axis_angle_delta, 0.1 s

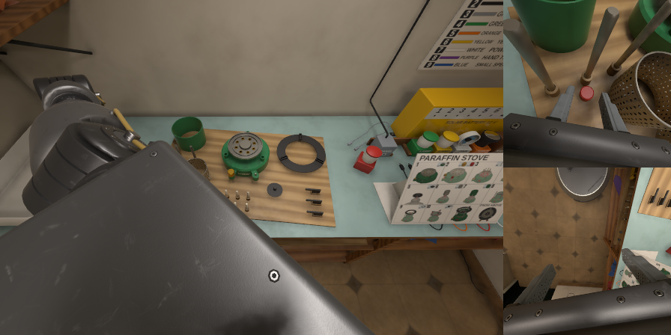R 375 -274 444, 0 0 -100, 48 88 0, 110. L 235 647 53, 68 5 -73, 8 -100 1, 42. Base. Head 43 56. Camera 102 49 780, 41 39 -83, 69 -73 0

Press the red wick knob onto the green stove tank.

right position: 0.0 0.0 0.0
left position: 0.1 -0.1 0.0; rotation: 0.76 0.65 -0.04 0.1
base: 0.0 0.0 0.0
